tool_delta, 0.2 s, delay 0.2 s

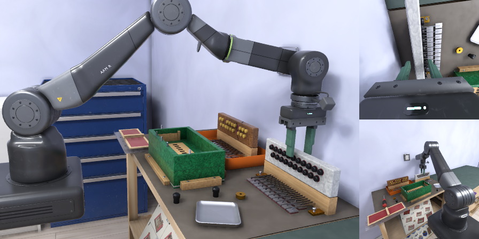R 321 270 798, 0 100 0, -95 0 -31, 46. Base. Camera 387, 0 23 97, 100 -1 0

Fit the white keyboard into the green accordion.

R500500500500500500460
